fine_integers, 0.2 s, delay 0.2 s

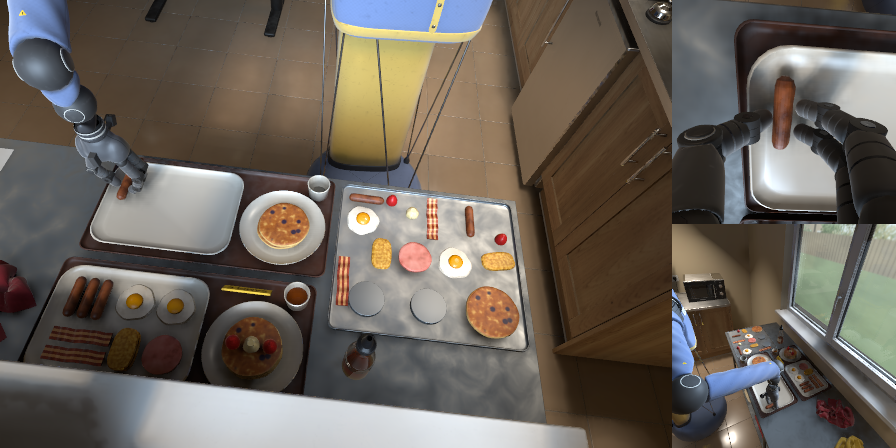R 486 -704 35, 0 1 -100, 8 100 1, 24, tips 0 -24 177, 15 22 178, -15 22 178. Base. Camera 1116 -227 938, -51 6 -86, -1 100 7
48550,-70361,3474,-1325,-31364,-222,2439,0,-2448,17668,1517,2236,17812,-1517,2246,17784,0,0,0

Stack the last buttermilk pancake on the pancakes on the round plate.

49088,-68566,7890,-408,-31375,-240,4374,0,-3648,17668,1517,3536,17812,-1517,3546,17784,4,1,0
